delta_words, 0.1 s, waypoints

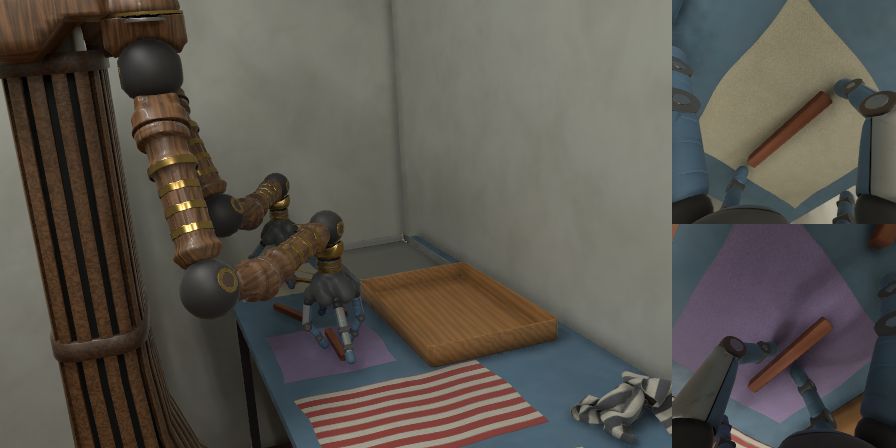R -58 704 1532, 0 100 0, 97 0 24, 34, tips 0 -27 179, 145 0 158, 0 27 179, -146 0 158. L -218 704 2053, 0 100 0, 25 0 -97, 183, tips 0 101 179, 146 0 157, 0 -101 179, -146 0 158. Base. Camera 725, -2 26 97, 100 8 0

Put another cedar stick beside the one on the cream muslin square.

R up 3 close 1t500500500i500500500m500500499r501500501 L up 2 tipaway 0 open 1t500501500i500500501m500500500r500500500
